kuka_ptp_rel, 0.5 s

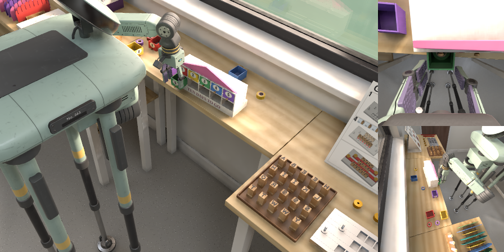R joints -81 103 56 139 61 98 112, 506 31 970, 10 0 -99, 6 -100 0, 57. Torso joints 611. Base. Camera -265 -789 1862, 51 48 -71, 70 -71 2

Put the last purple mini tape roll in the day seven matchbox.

PTP_REL {A1 0.80, A2 2.33, A3 -2.62, A4 3.23, A5 -2.73, A6 -2.01, A7 -4.73}
SET_torso({t1 -1.1})
